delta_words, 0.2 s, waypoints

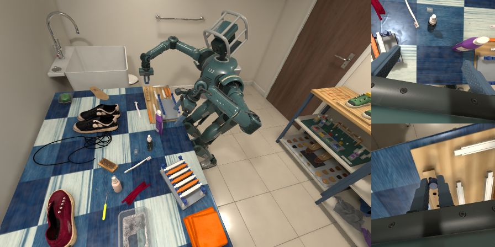R -252 773 1277, 0 100 0, 96 0 28, 16. L 10 579 661, -50 86 -6, -10 1 99, 110. Base. Camera 1594, 7 69 72, 100 -10 0

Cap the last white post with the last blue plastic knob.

R right 31 up 15 near 38 tipaway 0 close 16 L right 0 B500500500
